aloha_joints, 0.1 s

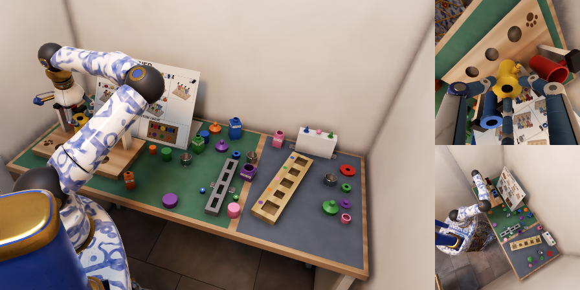R joints -108 -64 -82 117 -74 80 67, 483 -82 166, 18 -7 -98, 92 -34 20, 44, tips 0 -31 146, 26 15 146, -25 15 146. Torso joints 532. Base. Camera -513 -164 838, 69 -31 -66, -37 -93 5
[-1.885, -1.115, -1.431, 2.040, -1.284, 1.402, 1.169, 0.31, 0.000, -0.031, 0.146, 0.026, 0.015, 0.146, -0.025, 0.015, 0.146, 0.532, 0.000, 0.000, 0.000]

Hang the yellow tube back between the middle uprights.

[-1.877, -1.119, -1.428, 2.039, -1.291, 1.396, 1.151, 0.20, 0.000, -0.023, 0.144, 0.018, 0.008, 0.143, -0.017, 0.010, 0.143, 0.532, 0.000, 0.000, 0.000]
